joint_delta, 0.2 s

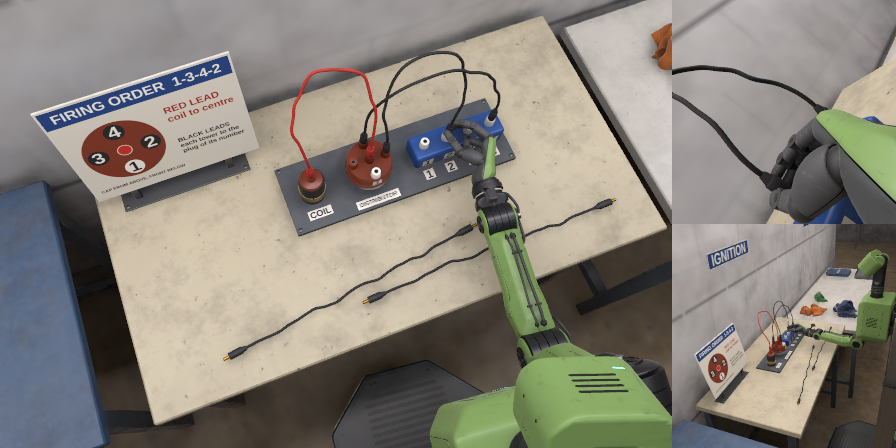R joints 11 5 83 -4 92, 666 -175 108, 81 59 -3, 59 -81 4, 10, tips 15 35 124, 23 59 125, 7 59 125, -10 43 56. Torso joints 789. Base. Camera 153 215 1242, 31 -7 -95, -25 -97 0

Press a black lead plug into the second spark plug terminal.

R502498484513472490t504536481i497483493m498480489r500499501 B500500500
